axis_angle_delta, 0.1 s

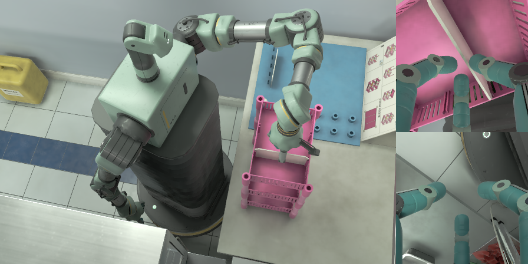R -71 -290 479, -3 7 -100, 89 46 0, 40, tips 0 -28 147, 24 14 147, -24 14 147. L 454 9 1267, 2 -3 -100, 28 -96 3, 15, tips 0 18 147, 12 -8 146, -12 -8 146. Base. Camera 525 -447 2428, -25 31 -92, 88 47 -8

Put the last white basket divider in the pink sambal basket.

right position: 0.0 0.0 0.0; rotation: -0.81 0.35 0.47 0.1; gripper: 4.0; thumb: 0.0 0.0 0.0; middle: 0.0 0.0 0.0
left position: -0.6 3.0 2.7; rotation: 0.01 0.01 1.00 7.5; gripper: 3.3; thumb: 0.0 0.7 0.0; index: 0.9 -0.5 0.1; middle: -0.9 -0.5 0.1
base: 0.0 0.0 0.0
